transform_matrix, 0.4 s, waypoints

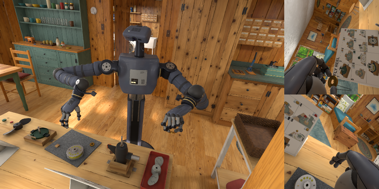R 444 -370 241, 7 -2 -100, 87 -48 7, 72, tips 15 3 125, 24 91 126, 7 90 126, -10 40 66, -22 39 60. L 656 139 362, 53 -8 -84, -29 92 -27, 13, tips 18 -27 107, 18 -66 108, 6 -44 67, -10 -42 59, -21 -41 53. Base. Camera 1160 -40 806, -89 6 -46, 4 100 7
right matrix: 0.482 0.873 0.073 0.444 0.876 -0.482 -0.018 -0.370 0.019 0.072 -0.997 0.241; gripper: 0.072; thumb: 0.015 0.003 0.125; index: 0.024 0.091 0.126; middle: 0.007 0.090 0.126; ring: -0.010 0.040 0.066; little: -0.022 0.039 0.060
left matrix: -0.794 -0.293 0.533 0.656 -0.391 0.917 -0.079 0.139 -0.465 -0.271 -0.843 0.362; gripper: 0.013; thumb: 0.018 -0.027 0.107; index: 0.018 -0.066 0.108; middle: 0.006 -0.044 0.067; ring: -0.010 -0.042 0.059; little: -0.021 -0.041 0.053
base: 0.000 0.000 0.000

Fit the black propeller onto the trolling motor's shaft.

right matrix: 0.740 0.663 0.115 0.393 0.666 -0.746 0.012 -0.507 0.094 0.068 -0.993 0.232; gripper: 0.073; middle: 0.007 0.091 0.125; little: -0.021 0.040 0.059
left gripper: 0.000; thumb: 0.018 -0.031 0.106; index: 0.018 -0.062 0.107
base: 0.000 0.000 0.001
